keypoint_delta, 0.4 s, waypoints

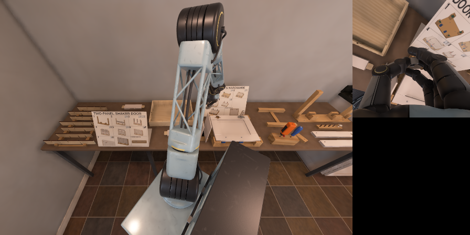R 262 682 811, 2 90 44, 88 -22 42, 11, tips 0 -12 174, 30 0 176, 0 22 179, -30 -8 171. Base. Head -56 47. Camera 934, 0 73 68, 100 0 0

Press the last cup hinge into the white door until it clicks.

R598577483526470553511478528t500524488i500494497m500468485r500500500 B500500500 E501500
